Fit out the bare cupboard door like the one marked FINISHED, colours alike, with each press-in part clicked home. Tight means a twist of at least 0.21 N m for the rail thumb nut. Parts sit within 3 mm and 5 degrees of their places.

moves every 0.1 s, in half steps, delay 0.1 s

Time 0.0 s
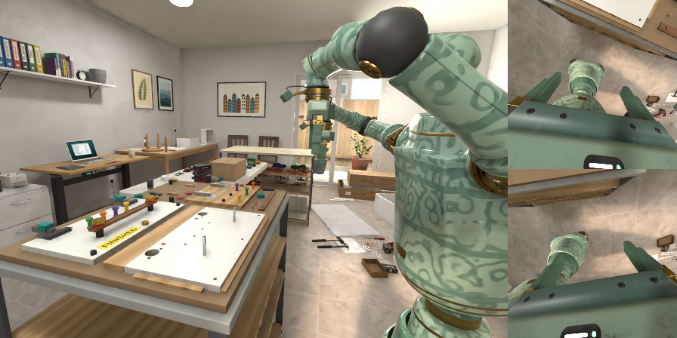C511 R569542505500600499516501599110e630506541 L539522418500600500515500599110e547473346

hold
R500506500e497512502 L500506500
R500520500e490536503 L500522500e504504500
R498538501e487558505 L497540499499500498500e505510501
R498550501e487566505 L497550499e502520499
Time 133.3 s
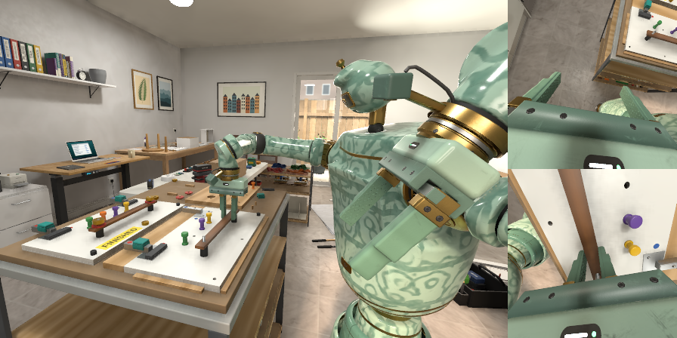C511 R480579431502600498404502527023e501525502 L525534313444581515526500597110e604536277

R500504500
hold
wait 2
R501500502500500500512
hold
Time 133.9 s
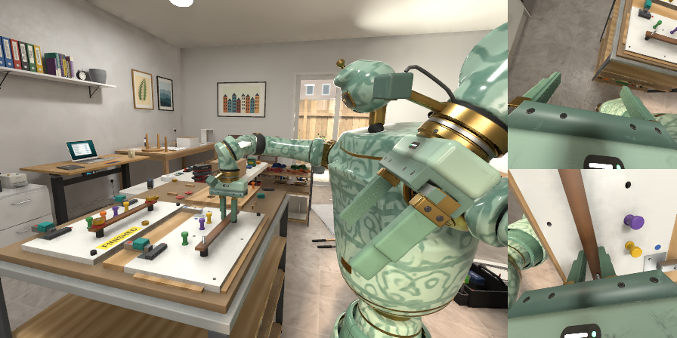C511 R480580431501600498404502527023e501526502 L525534313444581515526500597110e604536277

hold
hold
R503490501
R503466505
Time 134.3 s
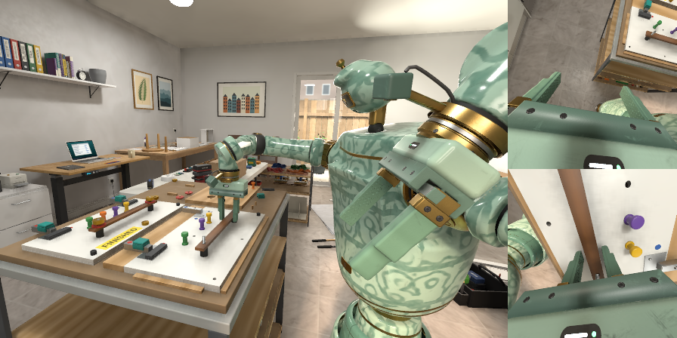C511 R480580431502600498404502527035e501526503 L525534313444581515526500597110e604536277

R502444520
R502446552500498500500
R503462581
R506484603500498500500
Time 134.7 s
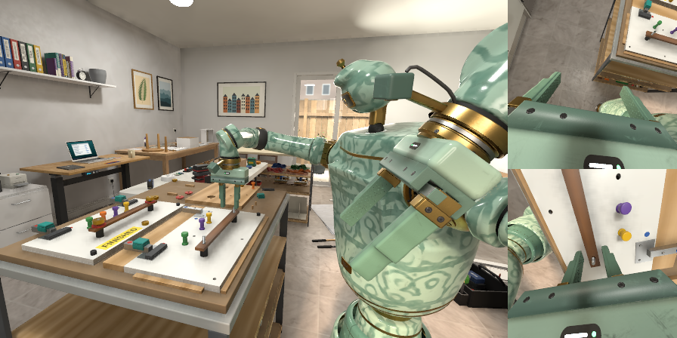C511 R481570438501600498403502526035e504521507 L525534313444581516526500597110e604536277

R507500612
R506510614502496499500
R506512614502496499503
R507510616
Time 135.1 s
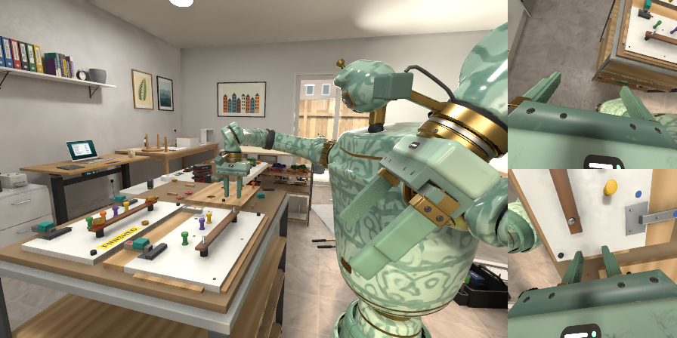C511 R481570461501600497403501524036e515522524 L525534313444581516526500597110e604536277

R507510616502498499500
R507510613502496499500
R506510614
R506510614500498500500
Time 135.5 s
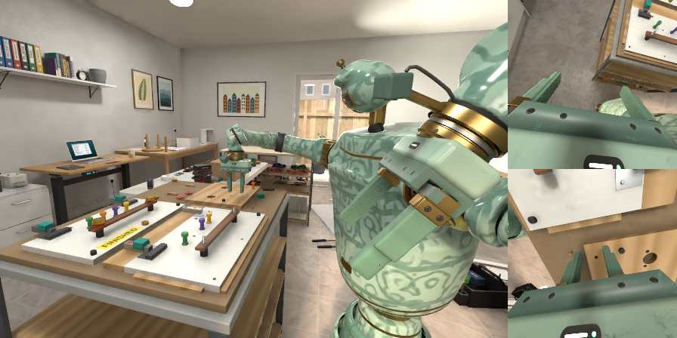C511 R481572485500600498402501522038e529527538 L525534313444581515526500597110e604536277

R507510616500498500500
R507510616502498499500
R506510614503496501500
R507508612
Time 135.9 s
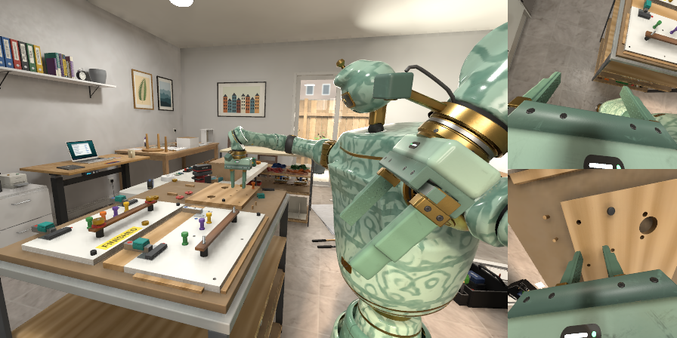C511 R482574510500600498402501520038e544529546 L525534313444581515526500597110e604536277

R507508612
R506510614500498500500
R505510613
R505510613503496501500
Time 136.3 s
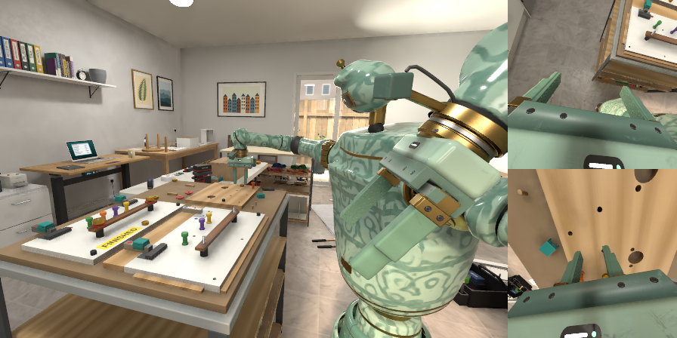C511 R482576533500600498402500519038e553531549 L525534313444581515526500597110e604536277

R506510607
R504512588
R502510564
R499506531500498500500
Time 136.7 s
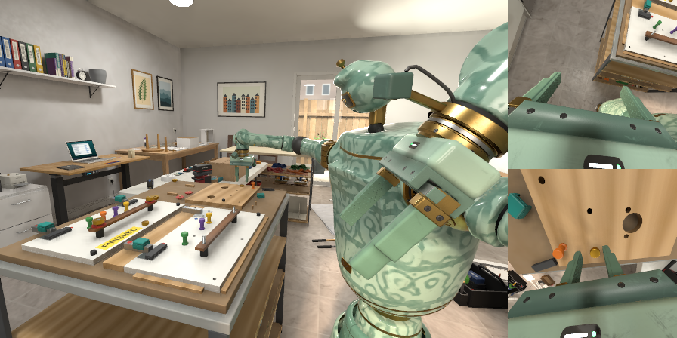C511 R483579554499600498401499517038e556531550 L525534313444581515526500597110e604536277

hold
R499498498
hold
R500502500
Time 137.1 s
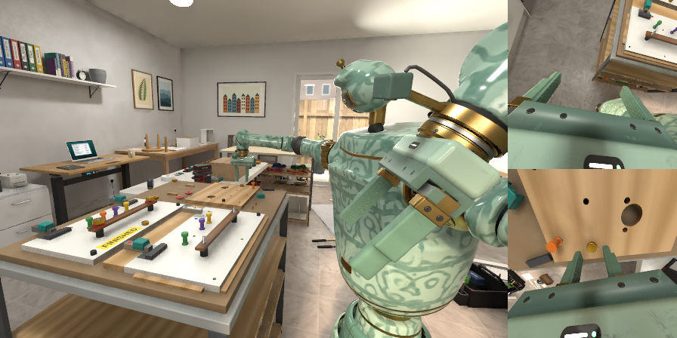C511 R483579556499600498401499516038e556531550 L525534313444581515526500597110e604536277

R501512497
R501522497
R501524497
R502522499501500502500
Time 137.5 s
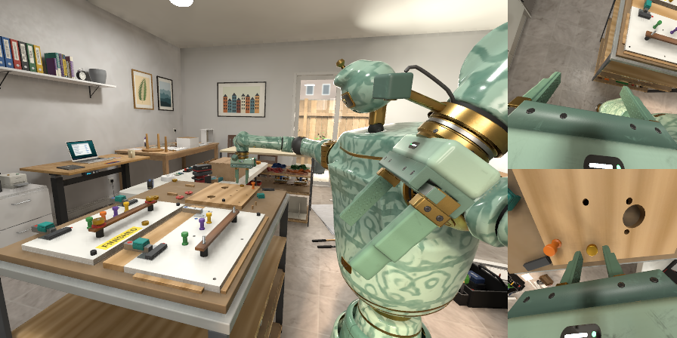C511 R483582556499600499401499516038e556531550 L525534313444581515526500597110e604536277

R500516500
R500508500
hold
hold
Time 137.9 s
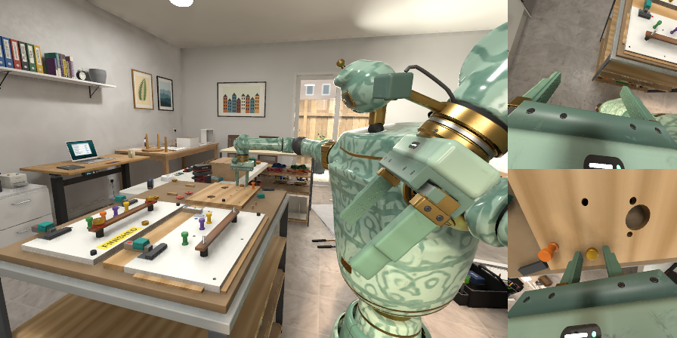C511 R483585556498600499401498516038e557531550 L525534313444581515526500597110e604536277

R502500499500500500462
hold
hold
hold
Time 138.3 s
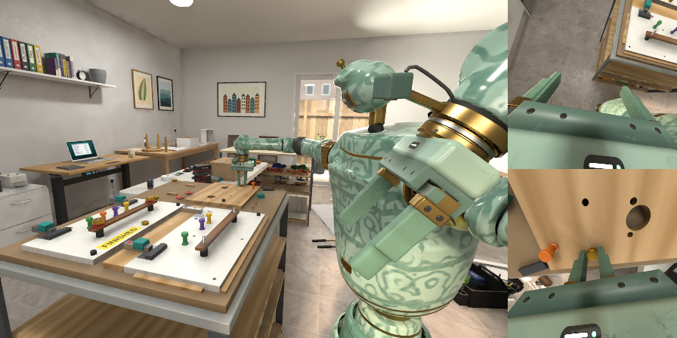C511 R483586556498600499401499516020e557531550 L525534313444581515526500597110e604536277

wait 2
R500472500
R500448496
R502438471500498500500
R504446442
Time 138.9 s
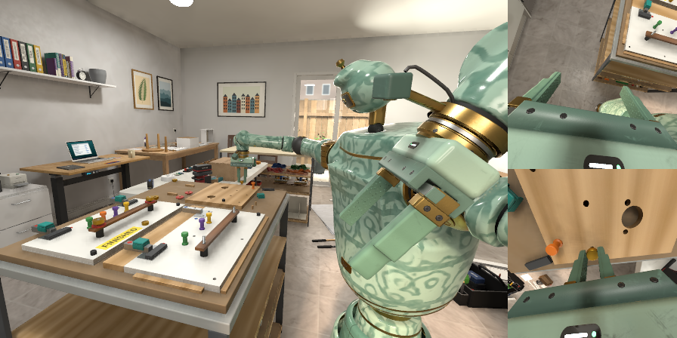C511 R483579555498600499401498516020e557531550 L525534313444581515526500597110e604536277

R505464416499496498500
R504480399499494498500
R504490391499494498500
R504494387499494498500
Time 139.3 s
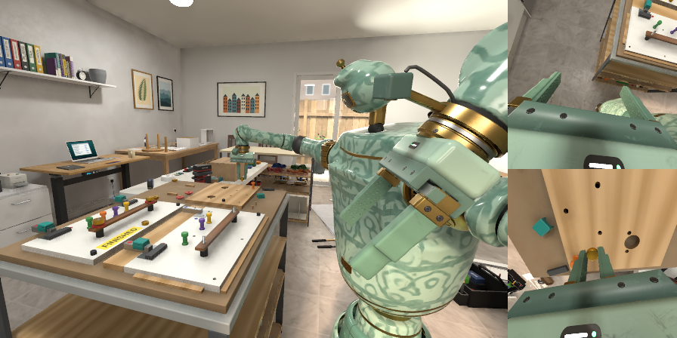C511 R484572537499600499401499513020e556530550 L525534313444581515526500597110e604536277

R505494389499494498500
R505494389500494500500
R504494387498496501500e457492490
R504494387497496499500
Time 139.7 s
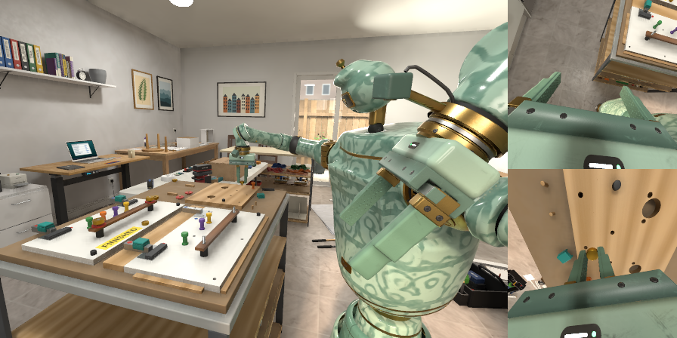C511 R486571514499600500400499509020e550530548 L525534313444581515526500597110e604536277

R504492387497494499500
R507494388499494498500
R505494389500494500500
R505494389499494498500
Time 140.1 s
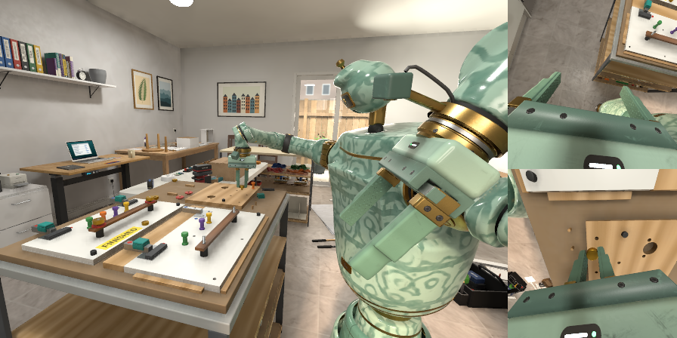C511 R487570491500600499400500505020e539528544 L525534313444581515526500597110e604536277

R505494389497494499500
R504492391498494501500
R505492389
R505492389500496500500
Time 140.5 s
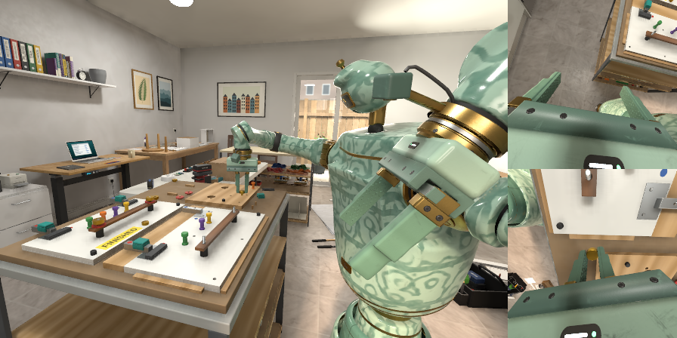C511 R488568468501600499400501501020e524526534 L525534313444581515526500597110e604536277

R504494391497494499500
R504494391497494499500
R504492391498494501500
R503492390498494501500
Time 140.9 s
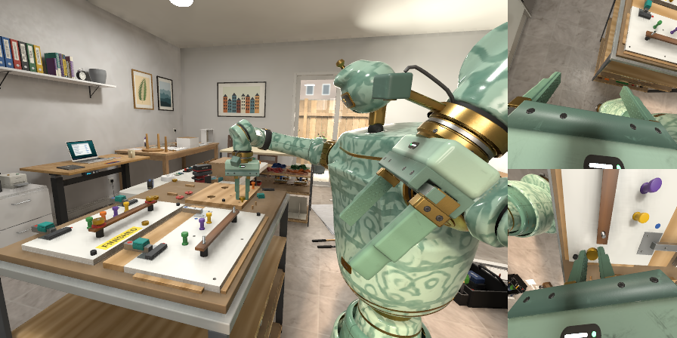C511 R490567445502600499400502497020e510522518 L525534313444581515526500597110e604536277

R503500390498494501500
R504510391
R503530401498496501500
R502550416498494501500
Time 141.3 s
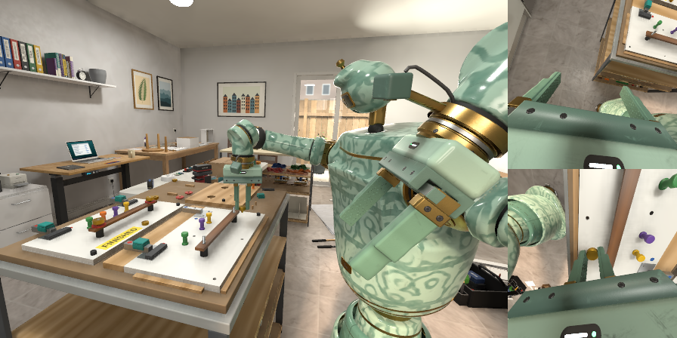C511 R492568422502600499400502494020e500519497 L525534313444581515526500597110e604536277

R500560444
R499556475498496501500
R499534494
R500512500
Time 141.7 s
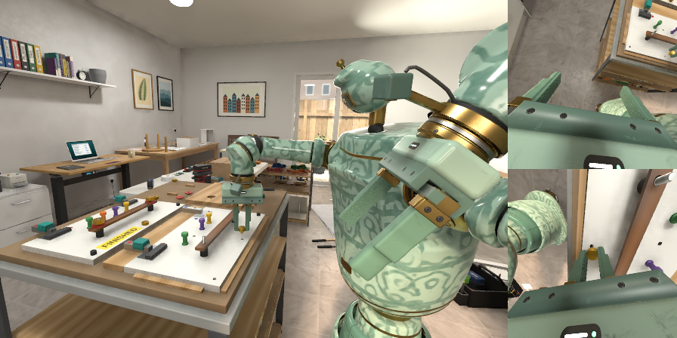C511 R492580412502600498400502490020e497526486 L525534313444581515526500597110e604536277

hold
hold
R503504501
R505510501499500498500
R505512501
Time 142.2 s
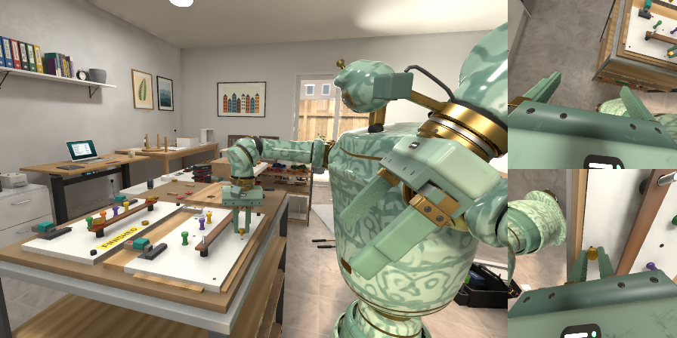C511 R492581412502600498400502490020e496528486 L525534313444581515526500597110e604536277

R501512502
R500510500
R500510500
hold
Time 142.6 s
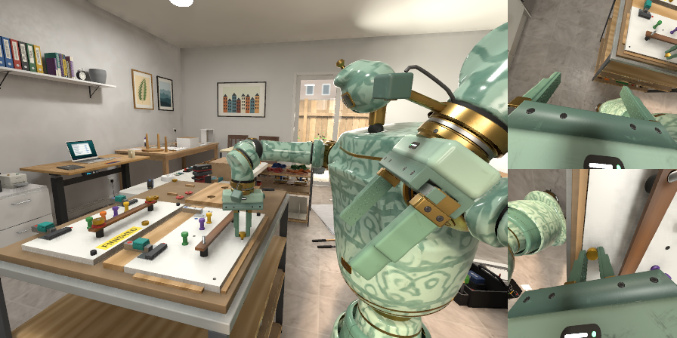C511 R493583412503600498401502490020e496530486 L525534313444581515526500597110e604536277

R501502502
hold
hold
R500510500
R500520500
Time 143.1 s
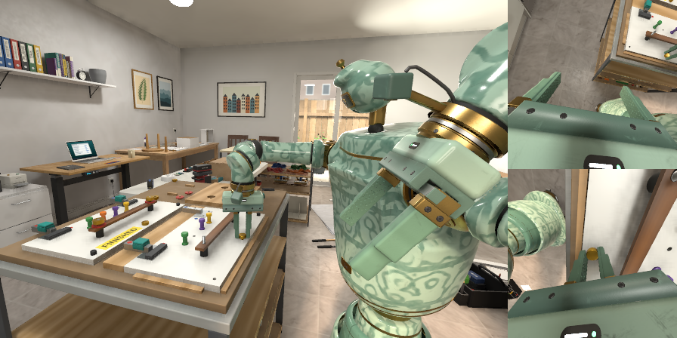C511 R493584412503600497401502490020e496530486 L525534313444581515526500597110e604536277

R501522502
R501526502
hold
R501526502
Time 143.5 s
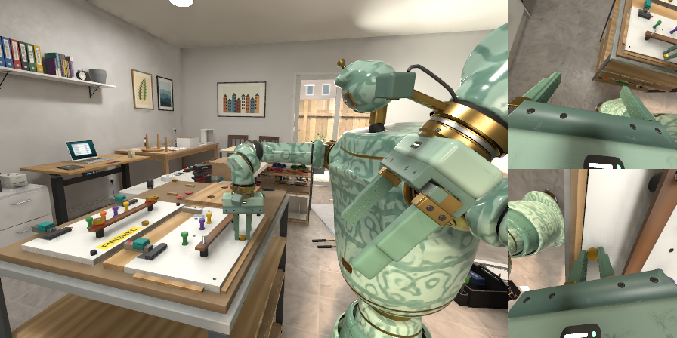C511 R493586412502600497400501490020e496532486 L526534313443581515526500597110e604536277

hold
hold
R501510502
R501498502
R501496502
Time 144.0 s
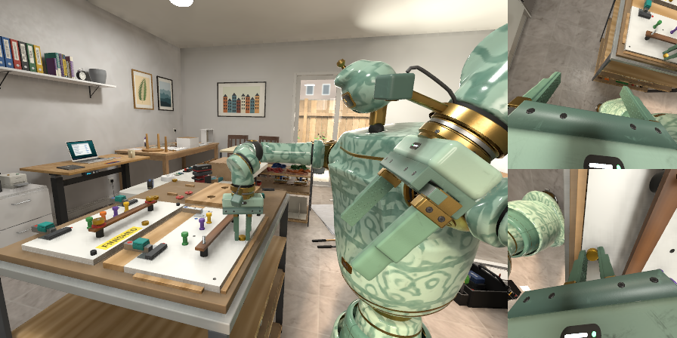C511 R493586412502600497400502490020e496532486 L525534313444581515526500597110e604536277

hold
hold
hold
R501496502500500500513
hold
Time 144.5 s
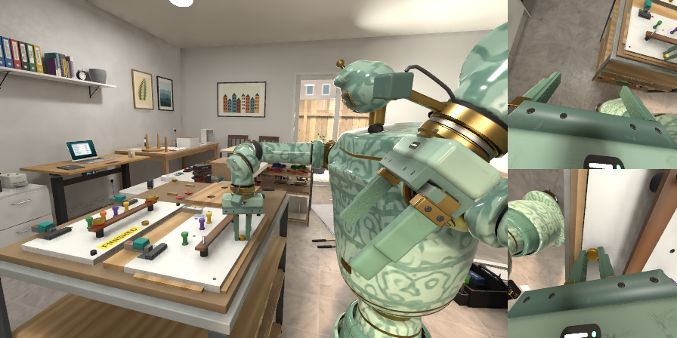C511 R493586412502600497401502490020e496532486 L525534313444581515526500597110e604536277

hold
hold
R503496501500502500500
R503472505500508500500
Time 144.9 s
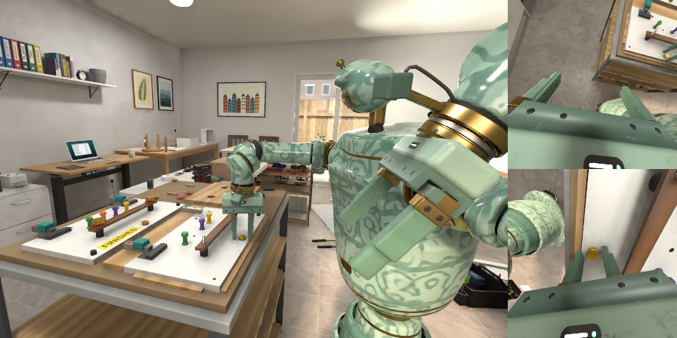C511 R493586412502600497400502490033e496531486 L525534313444581515526500597110e604536277

R504448514500514500500
R506442543500522500500e511460540
R512452574500530500500
R517472598500536500500
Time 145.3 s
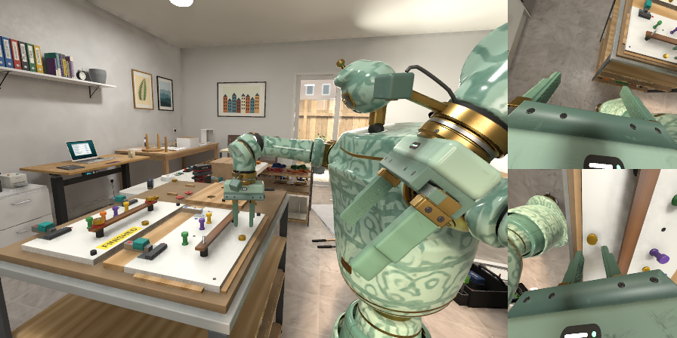C511 R493576418502600497400502503033e497525490 L525534313444581516526500597110e604536277

R518490607500536500500
R518500612502536499500
R518504612501536497500
R519504614502536499500
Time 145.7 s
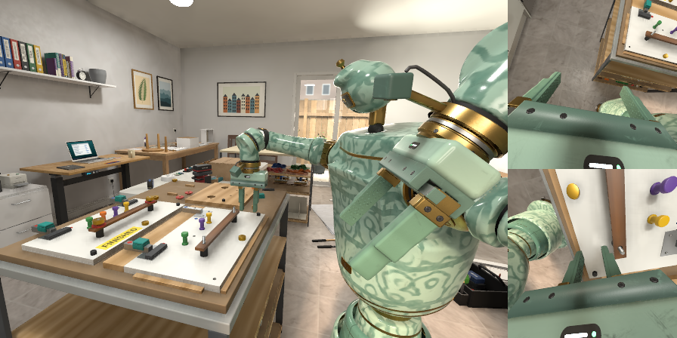C511 R496574440501600497404502528033e506521511 L525534313444581516526500597110e604536277

R522504614502536499500
R521504613502536499500
R520504611502538499500
R518504612502536499500
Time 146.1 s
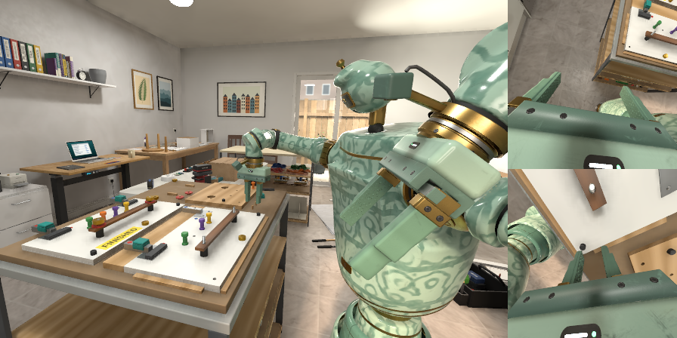C511 R499574463500600497415502552033e522522531 L525534313444581516526500597110e604536277

R518502612502536499503
R519502614502536499500
R521504613502536499500
R519504614502538499500
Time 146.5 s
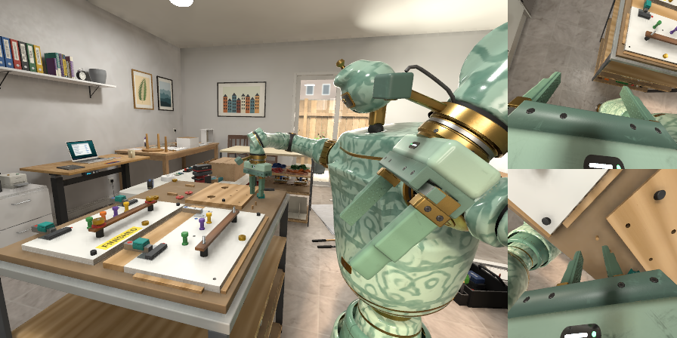C511 R502575487500600498431501572036e543527545 L525534313444581516526500597110e604536277

R519504614502538499500
R519504614502536499500
R520504615502536499500
R519502614502536499500
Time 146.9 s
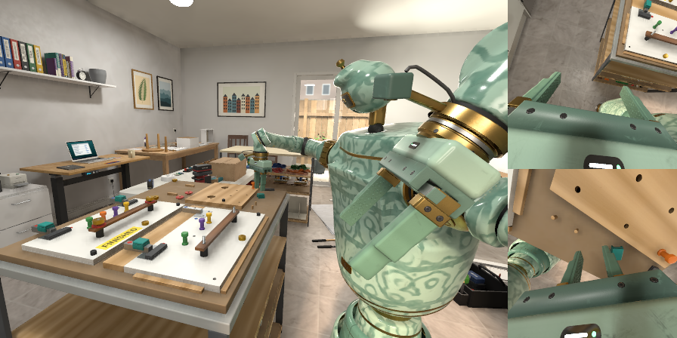C511 R506575510500600498453502588036e564532551 L525534313444581515526500597110e604536277

R517502615502536499500e564518503
R519504614502536499500e554518497
R519506614503538501500e546516496
R519510614504538500500e535512496
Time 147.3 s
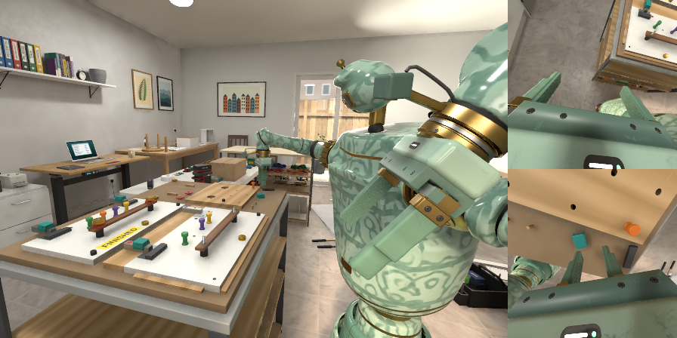C511 R509576534499600498477502597036e577536552 L525534313444581515526500597110e604536277

R518516607502536499500e526508497
R515530586502530499500e520510498
R511536556502522499500
R506526527503512501500
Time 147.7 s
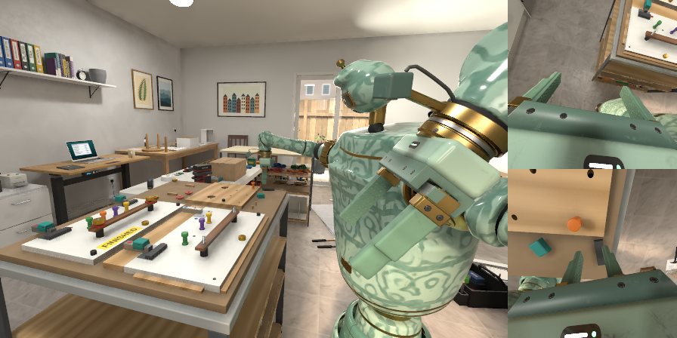C511 R511580553499600499500501600036e584538551 L525534313444581515526500597110e604536277

hold
hold
hold
R498512501
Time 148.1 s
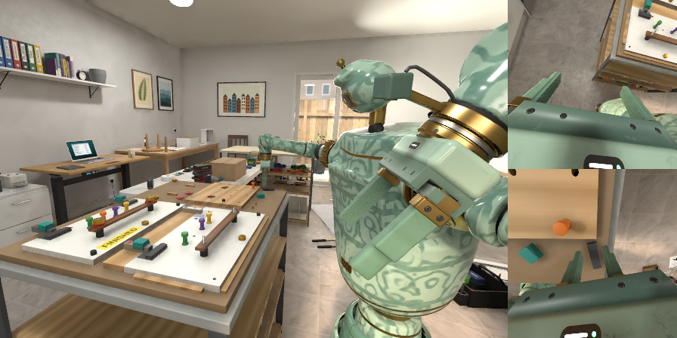C511 R512582555499600500504500600036e585539551 L525534313444581515526500597110e604536277

R497524502
R498528501500502500500
R500524500
R500518500
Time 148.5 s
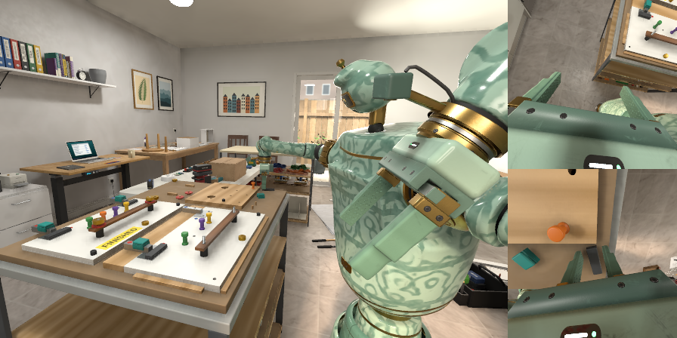C511 R511587555499600500505500600036e585539551 L525534313444581515526500597110e604536277

R500510500
R500504500
hold
hold
R500500500500500500464
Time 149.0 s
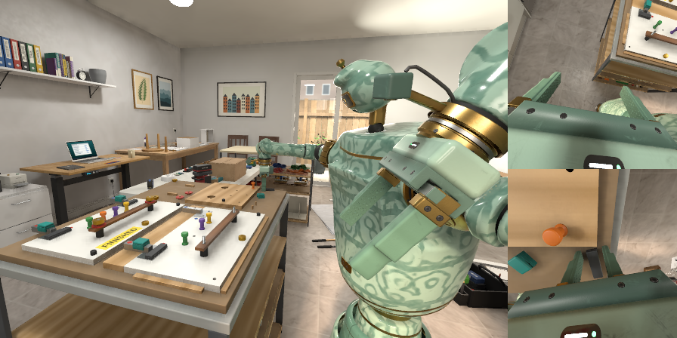C511 R511589555499600500505500600036e585540551 L525534313444581515526500597110e604536277

hold
hold
hold
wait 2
R502470499e497502502
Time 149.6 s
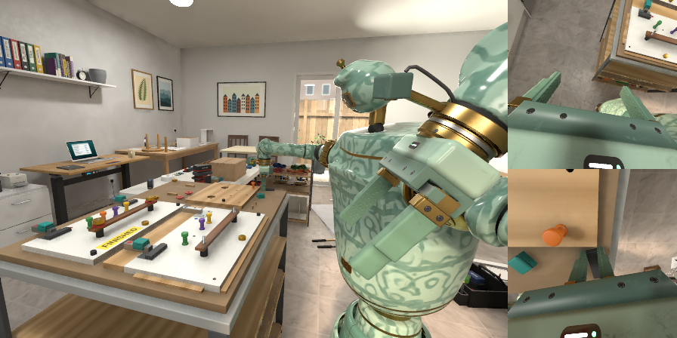C511 R511589555499600500505500600019e585540551 L525534313444581515526500597110e604536277

R501440497500498500500
R492420486500488500500
R481420467501476497500
R465444439501468497500
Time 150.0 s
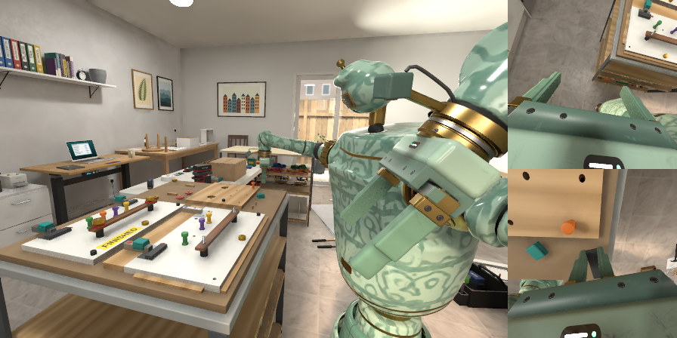C511 R510577553498600500499500600019e583538551 L525534313444581515526500597110e604536277

R451472415500466500500
R445494405500466500500
R444504403498464501500
R444506403498464501500
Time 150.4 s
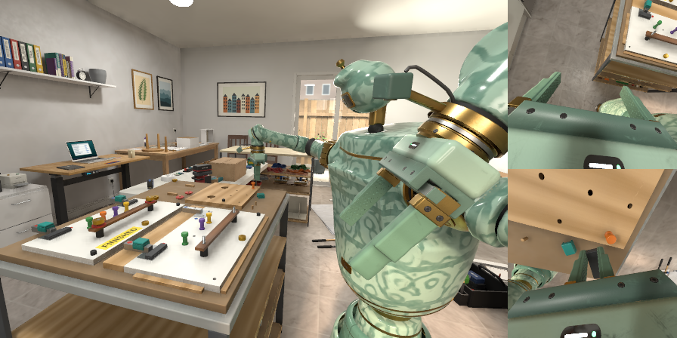C511 R500572535500600500475500597019e572533552 L525534313444581515526500597110e604536277

R443506401498464501500
R443506401500464500500
R444508403500466500500
R443506401498464501500e408478472
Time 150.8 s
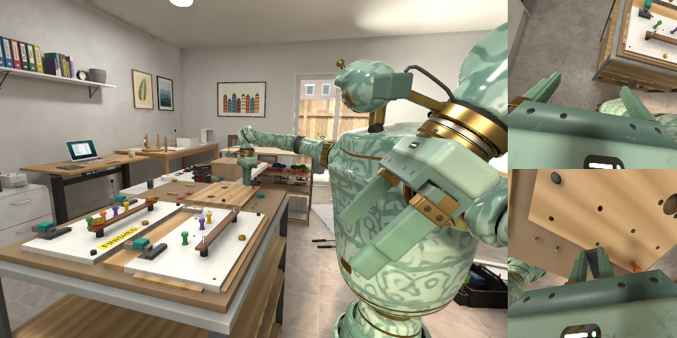C511 R489574514500600500450500587019e555530550 L525534313444581515526500597110e604536277

R444506403498464501500e413478465
R443504406498466501500
R443508401498466501500
R441506402498464501500
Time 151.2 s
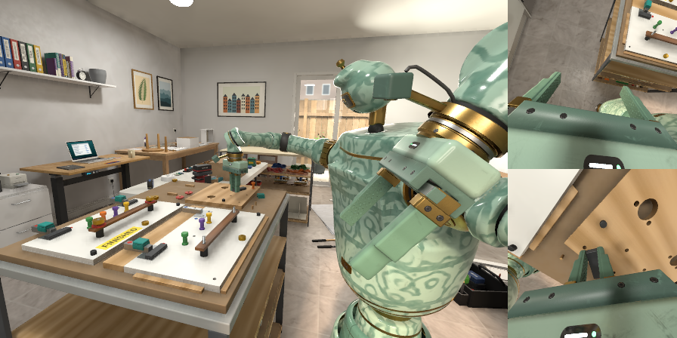C511 R478575493501600499430502572019e536527542 L525534313444581515526500597110e604536277

R441504402498464501500
R442504404498466501500
R443506406499466503500
R442508404499464503500
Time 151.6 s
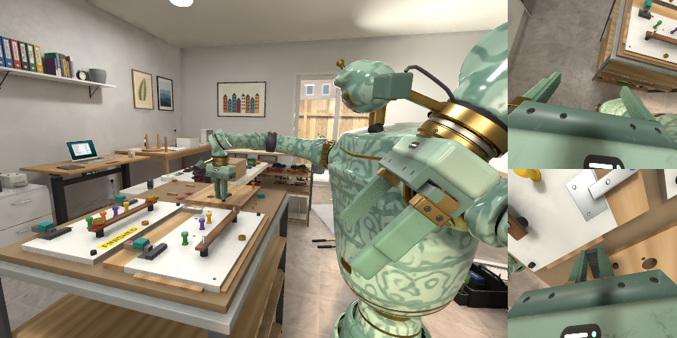C511 R466577472502600498414503551019e518526528 L525534313444581515526500597110e604536277

R444512407499466503500
R456518424501472502500
R469520446500478500500
R483512475498488501500
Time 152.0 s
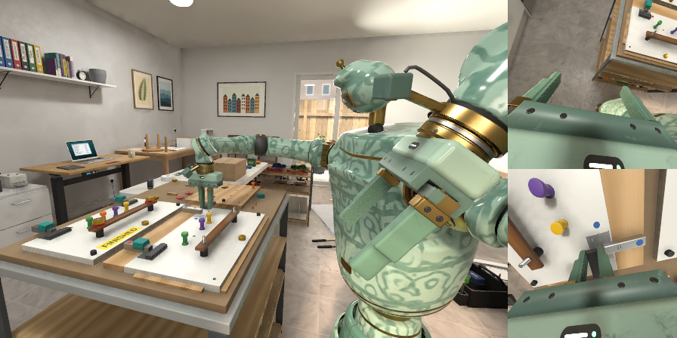C511 R457580454502600498405502530019e505528511 L525534313444581515526500597110e604536277

R493504492
hold
hold
R501506502499500503500
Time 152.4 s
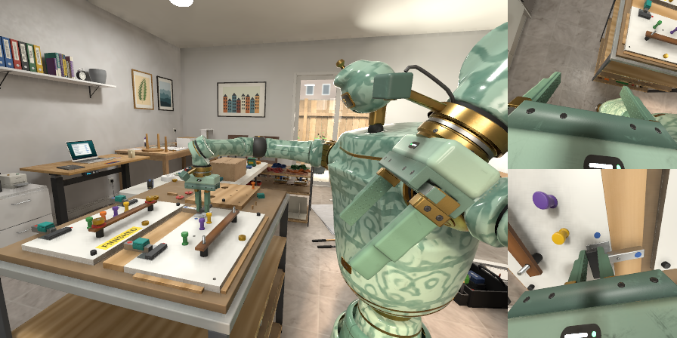C511 R455582452502600497404502527019e503529508 L525534313444581515526500597110e604536277

R501512502
R501514502
R500512500
R500510500
